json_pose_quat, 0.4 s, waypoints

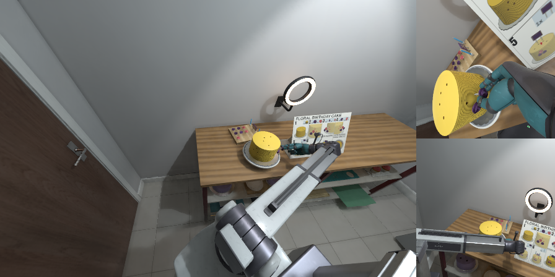R 311 -576 981, 51 83 -22, 55 -51 -66, 19, tips 15 29 122, 24 61 123, 6 65 123, -8 29 64, -17 31 57. Base. Camera 24 130 1655, 62 -33 -71, -47 -88 0
{"arm": {"position": [0.311, -0.576, 0.981], "rotation": [0.484, -0.772, -0.106, -0.397], "gripper": 0.019, "thumb": [0.015, 0.029, 0.122], "index": [0.024, 0.061, 0.123], "middle": [0.006, 0.065, 0.123], "ring": [-0.008, 0.029, 0.064], "little": [-0.017, 0.031, 0.057]}, "base": [0.000, 0.000, 0.000]}

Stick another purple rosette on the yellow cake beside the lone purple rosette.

{"arm": {"position": [0.316, -0.571, 0.981], "gripper": 0.004, "thumb": [0.015, 0.036, 0.120], "index": [0.023, 0.059, 0.122], "middle": [0.006, 0.059, 0.121], "ring": [-0.008, 0.029, 0.063], "little": [-0.016, 0.031, 0.058]}}
